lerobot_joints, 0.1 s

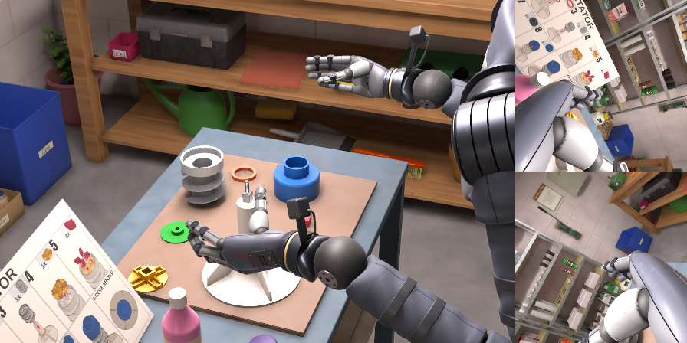R joints -28 13 6 137 -17 -27 128, 457 -279 297, 88 47 3, 47 -87 -15, 96, tips 15 -12 123, 21 106 124, 4 106 125, -13 107 122, -28 104 102. L joints -23 15 2 136 26 -33 97, 460 178 279, 63 -78 2, -74 -59 33, 96, tips 15 12 123, 21 -106 124, 4 -106 125, -13 -107 122, -28 -104 102. Torso joints 744. Base. Camera 17 1151 1040, 31 -78 -54, -94 -35 -4
{"right_j1.pos": -27.8, "right_j2.pos": 13.3, "right_j3.pos": 6.4, "right_j4.pos": 137.4, "right_j5.pos": -16.9, "right_j6.pos": -27.3, "right_j7.pos": 128.3, "right_grip.pos": 100, "right_thumb_x.pos": 14.9, "right_thumb_y.pos": -12.0, "right_thumb_z.pos": 123.1, "right_index_x.pos": 21.1, "right_index_y.pos": 105.6, "right_index_z.pos": 124.2, "right_middle_x.pos": 3.9, "right_middle_y.pos": 106.3, "right_middle_z.pos": 125.3, "right_ring_x.pos": -12.5, "right_ring_y.pos": 106.7, "right_ring_z.pos": 121.6, "right_little_x.pos": -28.2, "right_little_y.pos": 104.4, "right_little_z.pos": 102.2, "left_j1.pos": -22.8, "left_j2.pos": 14.9, "left_j3.pos": 1.9, "left_j4.pos": 135.5, "left_j5.pos": 26.0, "left_j6.pos": -32.6, "left_j7.pos": 96.6, "left_grip.pos": 100, "left_thumb_x.pos": 15.0, "left_thumb_y.pos": 12.0, "left_thumb_z.pos": 123.1, "left_index_x.pos": 21.1, "left_index_y.pos": -105.7, "left_index_z.pos": 124.2, "left_middle_x.pos": 4.0, "left_middle_y.pos": -106.2, "left_middle_z.pos": 125.3, "left_ring_x.pos": -12.6, "left_ring_y.pos": -106.9, "left_ring_z.pos": 121.5, "left_little_x.pos": -28.1, "left_little_y.pos": -104.4, "left_little_z.pos": 102.2, "t1.pos": 744.0, "forward.pos": 0.0, "left.pos": 0.0, "turn_left.pos": 0.0}

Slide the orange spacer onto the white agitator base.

{"right_j1.pos": -27.6, "right_j2.pos": 13.8, "right_j3.pos": 6.5, "right_j4.pos": 138.3, "right_j5.pos": -16.3, "right_j6.pos": -28.5, "right_j7.pos": 128.1, "right_grip.pos": 100, "right_thumb_x.pos": 14.9, "right_thumb_y.pos": -12.0, "right_thumb_z.pos": 123.1, "right_index_x.pos": 21.1, "right_index_y.pos": 105.6, "right_index_z.pos": 124.3, "right_middle_x.pos": 3.9, "right_middle_y.pos": 106.3, "right_middle_z.pos": 125.3, "right_ring_x.pos": -12.6, "right_ring_y.pos": 106.7, "right_ring_z.pos": 121.6, "right_little_x.pos": -28.2, "right_little_y.pos": 104.3, "right_little_z.pos": 102.2, "left_j1.pos": -22.5, "left_j2.pos": 14.8, "left_j3.pos": 2.1, "left_j4.pos": 136.3, "left_j5.pos": 25.9, "left_j6.pos": -33.7, "left_j7.pos": 96.9, "left_grip.pos": 100, "left_thumb_x.pos": 15.0, "left_thumb_y.pos": 12.0, "left_thumb_z.pos": 123.1, "left_index_x.pos": 21.1, "left_index_y.pos": -105.6, "left_index_z.pos": 124.2, "left_middle_x.pos": 4.0, "left_middle_y.pos": -106.2, "left_middle_z.pos": 125.3, "left_ring_x.pos": -12.6, "left_ring_y.pos": -106.9, "left_ring_z.pos": 121.5, "left_little_x.pos": -28.1, "left_little_y.pos": -104.4, "left_little_z.pos": 102.2, "t1.pos": 718.6, "forward.pos": 0.1, "left.pos": 0.0, "turn_left.pos": 0.0}
